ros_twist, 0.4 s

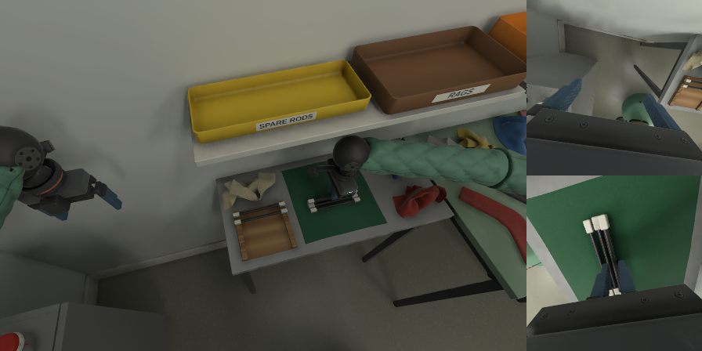R 731 -67 44, 0 0 -100, 100 3 0, 16. L 728 562 239, 0 0 -100, 0 -100 0, 110. Base. Camera 417 211 748, 52 -9 -85, -21 -98 -3

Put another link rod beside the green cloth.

right_twist: {linear: {x: -0.003, y: 0.071, z: 0.014}, angular: {x: 0.00, y: 0.00, z: 0.00}}
right_gripper: {position: 0.016}
left_twist: {linear: {x: 0.000, y: 0.000, z: 0.000}, angular: {x: 0.00, y: 0.00, z: 0.00}}
left_gripper: {position: 0.110}
cmd_vel: {linear: {x: 0.000, y: 0.000}, angular: {z: 0.000}}
